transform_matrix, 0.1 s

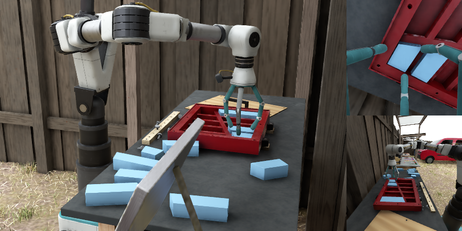R 644 -132 80, 0 1 -100, -5 100 1, 71, tips 0 -43 200, 35 21 199, -35 21 199. Base. Camera 883 -1421 521, -33 90 -30, 94 35 0
matrix: -0.999 -0.045 0.000 0.644 -0.045 0.999 0.009 -0.132 -0.001 0.009 -1.000 0.080; gripper: 0.071; thumb: 0.000 -0.043 0.200; index: 0.035 0.021 0.199; middle: -0.035 0.021 0.199
base: 0.000 0.000 0.000

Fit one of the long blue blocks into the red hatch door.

matrix: -0.999 -0.054 -0.001 0.643 -0.054 0.998 0.010 -0.184 0.000 0.010 -1.000 0.096; thumb: 0.000 -0.042 0.199; index: 0.036 0.021 0.199; middle: -0.036 0.021 0.199
